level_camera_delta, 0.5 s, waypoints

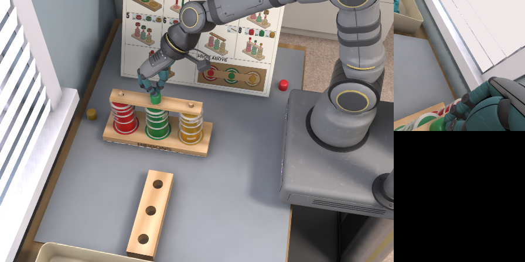R -81 890 719, 0 100 0, -96 1 -28, 0, tips 12 34 104, 20 41 105, 5 41 105. Base. Camera 1848, 1 83 56, 100 -2 0

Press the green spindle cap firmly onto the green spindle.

R501515501t503523488i497489495m498489493 B500500500
